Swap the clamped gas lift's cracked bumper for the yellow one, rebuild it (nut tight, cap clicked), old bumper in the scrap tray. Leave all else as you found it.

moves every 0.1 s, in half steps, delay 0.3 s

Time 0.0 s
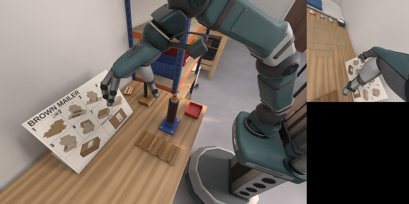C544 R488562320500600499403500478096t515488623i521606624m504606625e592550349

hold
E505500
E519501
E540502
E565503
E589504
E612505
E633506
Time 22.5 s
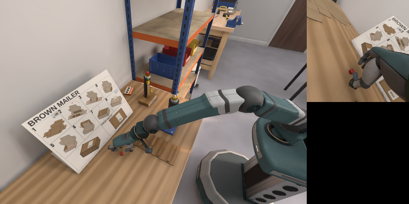C544 R464659333483598499402483493018t517524607i517569607m506544574e585584345

hold
Ri500500501
Rt501498504i500503506m500500504
Rt501488513i500515515m499504522
Rt500475517i501528516m498525542
Rt498469511i504530508m499548542
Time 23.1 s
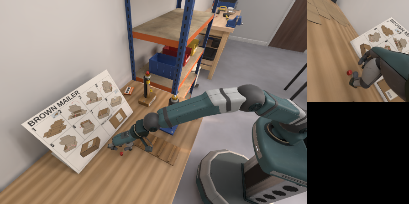C544 R464658333483599499402483493017t517525607i517570610m506544575e585584345

Rt500475503i505516502m500549526
Rt498487499i506506500m502535507
Ri504503500m502520501
hold
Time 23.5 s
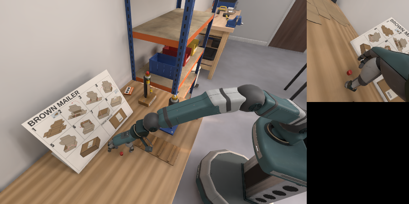C544 R464658333483599499402483493087t517493624i520603625m505586624e585584345

hold
R510488506498502501500t500512502i500493501m500492500
R521476514497506499500t500517502i500488501m500489500
R538454528493510499500t500515501m500489500
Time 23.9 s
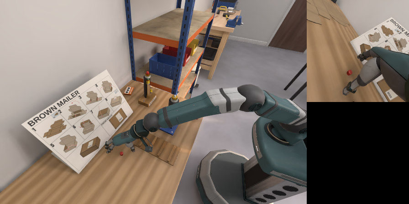C544 R464658333483599499402483493096t515488623i524604625m507606625e585584345

R553440539492514497500t500510500i500495499m500488500
R563428545490516498500t500509500i500494499m500488500
R566426548489518496500t500512500i500491500m500488500
R567426549489518496500t500510500i500491500m500488500
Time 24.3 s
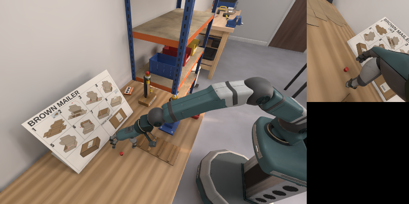C544 R471650338483598496401483500071t515506625i524592626m506592626e592572347

R567426549489518496500i500490500m500495500
R567426549489520496500t500502499i500491499m500495499
R567426549489520496500t500501500i500495500m500497500
R567426549490520498500t500501500i500499500m500497500
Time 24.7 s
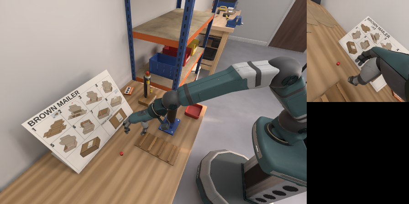C544 R485634348483598490402485514047t515517625i524581626m506578626e606557351

R567426549490520498500t500506499i500498499m500496499
R567426549490520498500t500501500i500499500m500499500
R567426549488522499500t500499500m500501500
R570430550487524497500
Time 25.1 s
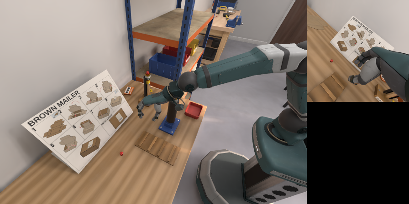C544 R499619357482597485405487529040t515520624i524575625m506574625e621546354

R571436552486526498500
R569452553484528499500
R565470550482530500500
R557490543482530500500
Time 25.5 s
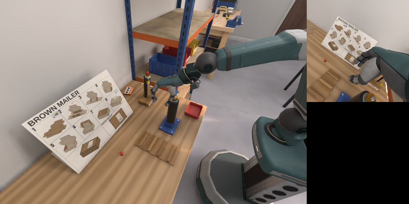C544 R514604367479596479412491546041t515519624i524575626m506575625e637539354

R546508535484526499500
R531532527488518499500
R517548516493512499500
R507550510
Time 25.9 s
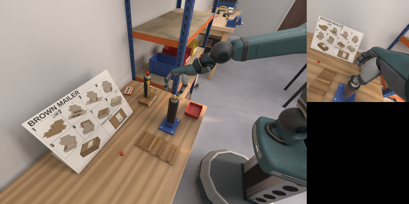C544 R526601375473592472423497564041t515519624i524575626m506575625e648537354

R502540504
R501522502500500500500
hold
hold
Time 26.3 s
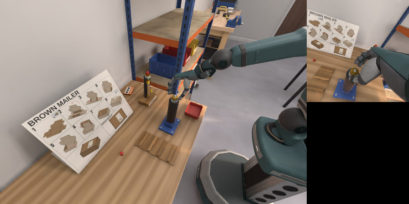C544 R528610377472591470427500568041t515519624i524575626m506575625e647537354

R500500500
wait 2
Rt500506500i500493500m500494500
Rt500512500i500487500m500488500
Rt500512500i500488500m500488500
Rt500504500m500495500
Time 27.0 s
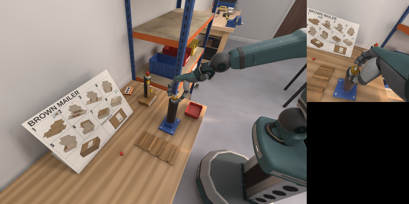C544 R528611377472591470427500568041t515519624i524575626m506575625e647537354

Rt500505499i499495499m500498499
Rt502520493i498489496m499492496
Rt504532486i497483493m499485493
R500500500t504535484i497481492m499483492
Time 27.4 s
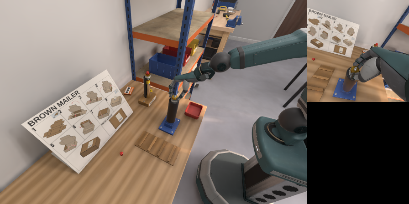C544 R528611377472591470427500568022t515527625i524564626m506565626e647537354

Rt504535484i497480492m499482492
R500500500504496498500
R500500500507492496500t504535484i497481493
R499500498513484496500
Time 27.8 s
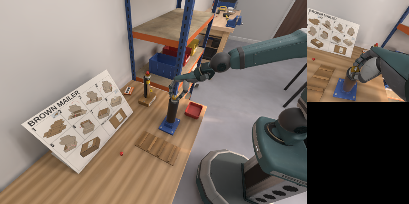C544 R528611377472591471427500568019t515529624i524563625m505564625e647537354

R496498497519478493500
R496498496521474492500t502534485m501486494
R496498496523472493500t500532486i496482493m501489495
R497498495523470493500t499531487
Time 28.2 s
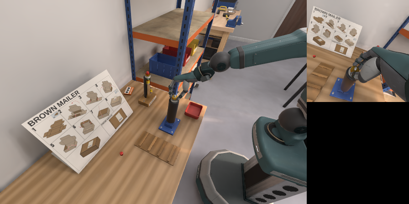C544 R528611378478595476420496560018t518529624i525563626m504561624e646537354

R497498495523470493500t497530488i497483494m500491496
R496498493523470493500t496529489
R496498493523470493500t494529489m501492497
R496500493523468493500t493528489
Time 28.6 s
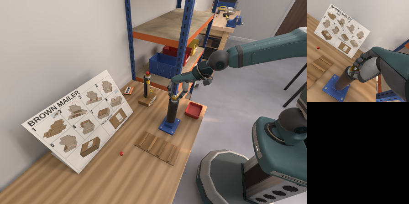C544 R528611378487598489409492542018t521529624i524564626m505560624e645537354

R496500493523468493500t493527489i497483494m501492496
R496500493523470493500t493526490i497484494m500492496
R497500495524470495500t495525491i497485495
R498500496524470495500t500525491m500489495
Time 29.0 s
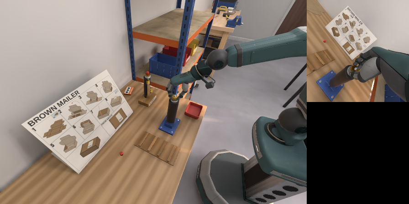C544 R528611377493600506402492517019t516530624i525563626m506563625e644538354

R499500498523470493500t503528489m500488494
R499502498521472494500
R500500500520474495500
R500500500516478496500
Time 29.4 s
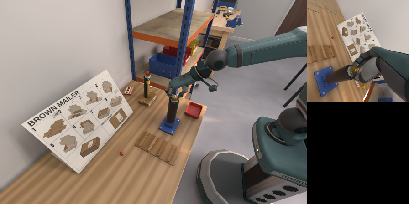C544 R528611377495598519400495497019t512529624i525561625m507564625e643538354

R500500500512486496500t505528489i496486495
hold
R499500503502498499500m499487494
Rt505530488i497485495
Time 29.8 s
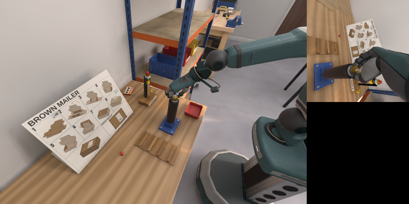C544 R528611376494595530402499481019t512529624i525562625m507564625e643538354

Rt504524492i498489496m499490495
Rt501508498i499496499m500497499
Rt500499500i500501500m500501500
Rt500497500i500503500m500503500
Rt500496500i500505500m500505500
Rt501490500i500513500m500512500
Rt502492500i499513500m500509500
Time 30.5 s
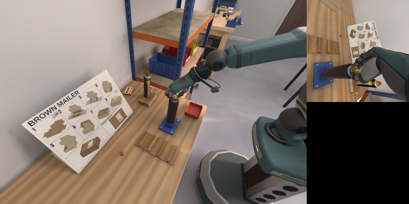C544 R527611376494595530402500480023t512526624i524563625m507565626e642538354

Rt502495500i500507500
Rt502499500i500501500m499501500
hold
hold
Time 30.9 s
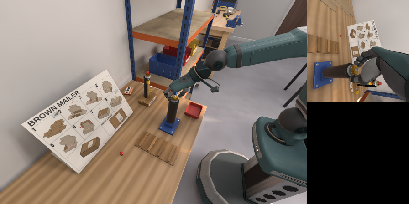C544 R527611377494595530402500480043t514518624i524576625m507575625e642538354

hold
R503500501496504500500
R504500500491510500500
R507498501485518501500
R510498502480526501500
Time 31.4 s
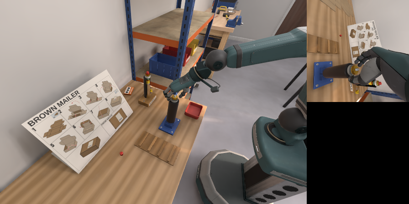C544 R528611377494595530402500481043t515518624i524576625m506575625e642538354

R510500502478530500500
R510500502476532501500
R510500502478532500500
R512498501479528499500
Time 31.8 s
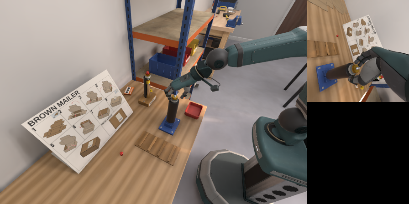C544 R530611376498598517400498498043t515518624i524576625m506575625e643538354

R510500502484522499500
R507500501488516499500i499498500m500496499
R504500491494506501500i499497500m500494499
R502500481498498501500i499496500m500493499
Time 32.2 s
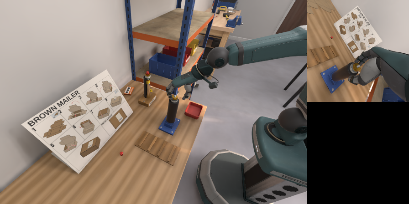C544 R531611376500600503402499519046t515518624i524578626m506580626e644537354

R504500476500494500500i499495499m501491498
R507500474501494497500i500498500m501490498
R516500479m500488497
R524500486500496500500i500501500m499487497
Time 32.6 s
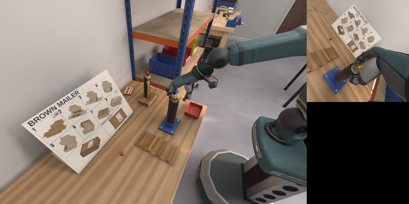C544 R531611373499600500402499520046t515518624i523574625m506582626e645537354

R529500495500500500500i500501500m499486497
R529500508m498487497
R522500518500504500500m498494499
R515502522500504500500m499502501
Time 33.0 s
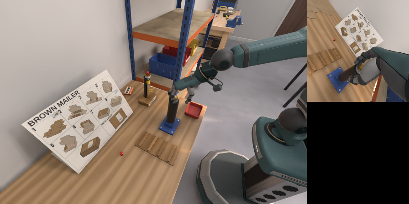C544 R535611369500600500402500518042t515518624i524575625m508574625e648537353

R511502526500506500500m499505502
R506502530499506498500m499508502
R504504530499506498500m500509502
R501504529501506497500m500508502
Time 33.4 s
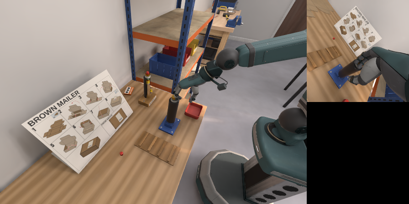C544 R539611373499600500402499521038t515518624i524575625m506567623e652536352

R497504530i500505500m500505501
R491504531500504500500m500501500
R484502526500504500500i500508501
R479502520i500510501m501499500
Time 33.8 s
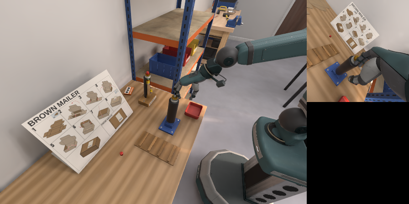C544 R539611378500600500403500525040t515518624i524570625m506577626e651536353

R475502508i501510501
R476502496500498500500i501509501
R481500485500496500500
R487500478500494500500i501502501
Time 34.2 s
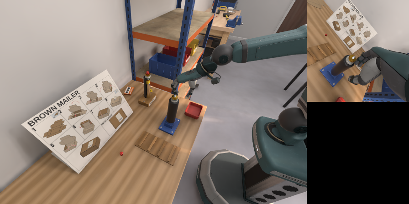C544 R535611382500600500404500527044t515518624i523577625m507576625e647537354

R492498475500492500500i501499500
R493498472i501496500
R495500471500494500500i501494500
R496500470500492500500i501492499
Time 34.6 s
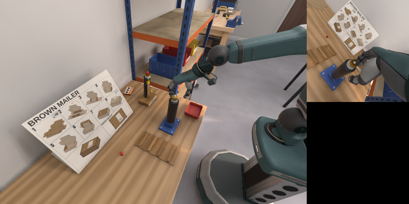C544 R532611378500600500403500524047t515518624i523583626m507576625e645537354

R500500469500492500500i500493499m500496499
R507500470500494500500m500492499
R514502475500496500500i499499500m500490498
R522500482m500488498
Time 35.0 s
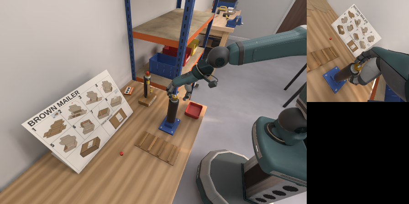C544 R531611373500600500402500520047t515518624i525576625m506582626e645537354

R529500495i500501500m500487497
R530500505m499487497
R524500517500504500500m498489498
R517500525500506500500m498496499
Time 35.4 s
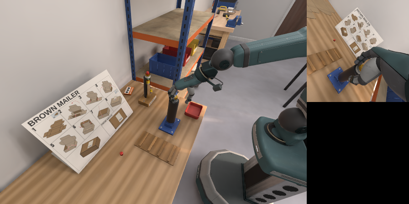C544 R534611369500600500402500518044t515518624i524575625m508578626e648537353

R510502529499506498500m499501501
R508502530499506498500m499504501
R504504530499508498500m499507502
R504504530m500507502
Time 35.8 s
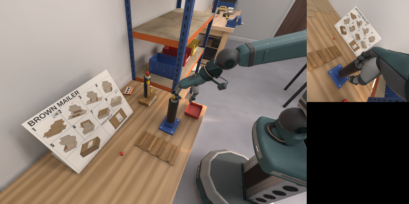C544 R538610373499600500402499521038t515518624i524575625m506566623e651536353

R497504530500506500500i499504501
R491504531500506500500i499507501m501503501
R485504528i499509501
R479502521i500510501
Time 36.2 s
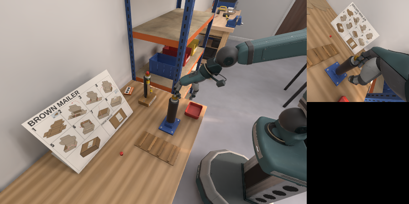C544 R539610378499600500403499525039t515518624i524569624m506574625e651536353

R477502507i501511502
R476502496500498500500
R482500487500496500500
R488500479500494500500
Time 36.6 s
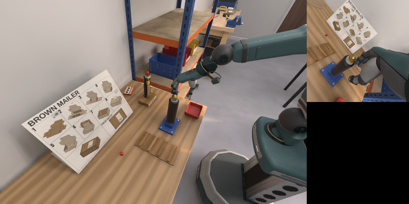C544 R535611382500600500404500527044t515518624i523578626m506575626e647537354

R492498475500494500500i501498499
R494498474500494500500i501496499
R497500481i501493499
R499500489i501492499
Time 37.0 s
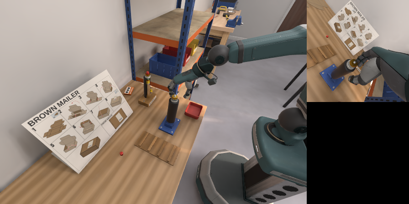C544 R532611378500600500403500524047t515518624i523583626m506575626e645537354

Ri500492499m500498499
Ri500491499m500497499
Ri499491499
Ri499491499m501496499
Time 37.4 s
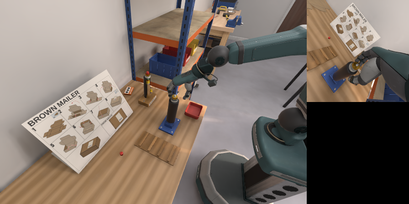C544 R532611377500600500403500522047t515518624i525580625m506578626e645537354

Ri499490499m501495499
Ri499490499
R505500493i499490499
R504498485500498500500i498489499m500494499
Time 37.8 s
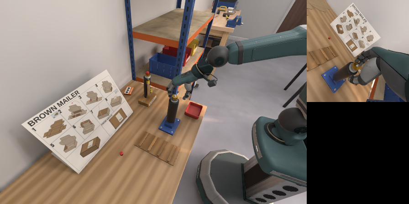C544 R531611376500600500403500522046t515518624i525579625m506578625e644537354

R504498476500494500500
R505500470500494500500m500492499
R511500472500494500500m501490498
R518500478i500503500m500488497
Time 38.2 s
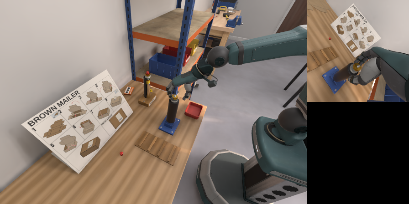C544 R531610374500600500402500521044t515518624i524572625m506580626e645537354

R524500486i500507501m500487497
R529500499i501507501m499487497
R528500511499504498500m498490498
R522498518
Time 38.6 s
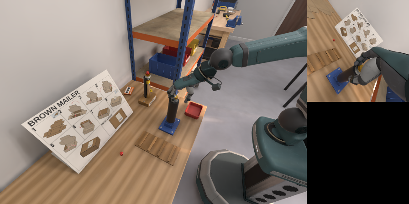C544 R533611369499600500402499518042t515518624i523571625m508577625e647537353

R515502522500506500500m499501501
R511502526500506500500m499503501
R507502528499506498500m499506502
R505504529499506498500m499507502
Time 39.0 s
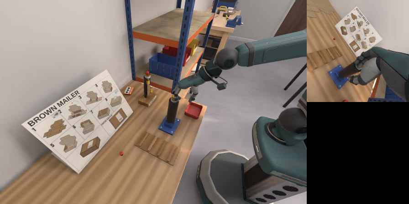C544 R538610372499600500402499520038t515518624i524575625m507566623e651536352

R502504530499506498500i499502500m500508502
R498504532500506500500
R491504531500506500500i499507501
R484504526i500509501m501500500
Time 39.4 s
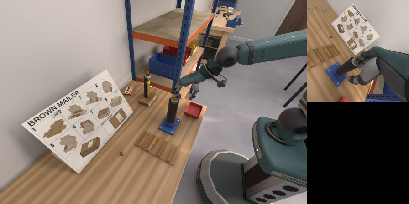C544 R539610377500600500403500524039t515518624i524570625m506573625e651536353

R479502520i500510501
R477502507i501511501
R478502496500498500500i501510501
R481500485500496500500
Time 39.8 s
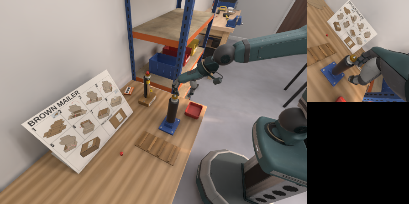C544 R537610381500600500404500527041t515518624i523572625m507575625e648537354

R485500479500494500500i502503501
R489500474500494500500i502499500
R496500473500494500500i501496500
R496498473500494500500i500494500
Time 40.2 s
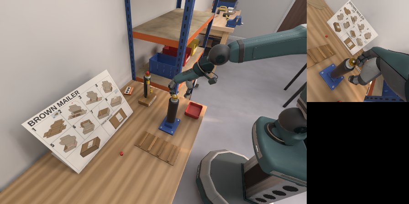C544 R533610379500600500403500525046t515518624i523583626m507575625e645537355

R496500470500494500500i500493500
R501500466500494500500i500493499
R507500470500494500500i499496499m501493498
R515500477i499499500m500490498
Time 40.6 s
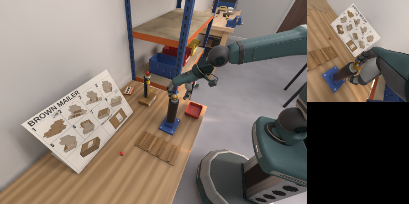C544 R531610375500600500402500521047t515518624i525578626m506581626e645537354

R524500486m500489498
R528500497m499488498
R529500508499504498500m498488497
R522498518m498491498
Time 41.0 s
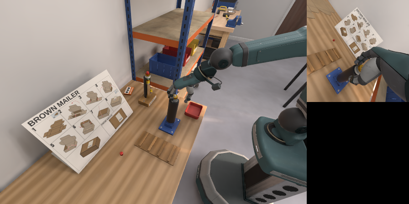C544 R533610370499600500402499518046t515518624i524575626m508581626e647537353

R519500529500508500500
R513500536500508500500m498498500
R507504532499508498500m498503501
R504504530499508498500m498505502
